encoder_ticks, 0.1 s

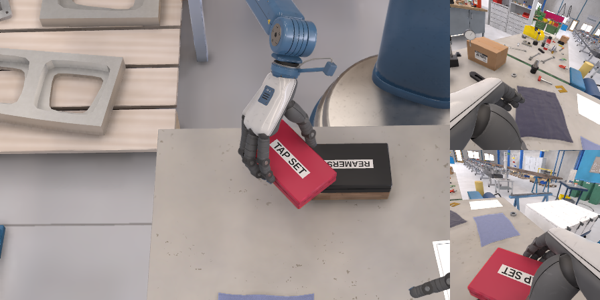R joints 2 33 -27 128 6 -73 76, 607 -164 143, 19 41 -89, 90 -43 0, 108, tips 22 1 177, 29 131 178, 5 131 178, -18 130 172, -39 134 152. L joints 19 29 -26 102 0 -66 115, 842 265 166, 61 -45 -65, -47 -87 16, 136, tips 21 15 175, 30 -148 177, 6 -149 178, -18 -150 173, -40 -147 146. Torso joints 485. Camera 1382 126 1629, -43 -25 -87, -42 91 -5
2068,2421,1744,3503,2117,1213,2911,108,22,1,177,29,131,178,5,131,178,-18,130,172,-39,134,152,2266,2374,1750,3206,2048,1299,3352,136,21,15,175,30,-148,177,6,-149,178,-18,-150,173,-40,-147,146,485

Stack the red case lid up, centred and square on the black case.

2083,2458,1726,3507,2197,1262,2853,93,21,41,175,30,111,178,6,121,178,-18,125,173,-39,132,153,2266,2374,1750,3206,2048,1299,3353,136,21,15,175,30,-148,177,6,-149,178,-18,-150,173,-40,-147,146,485
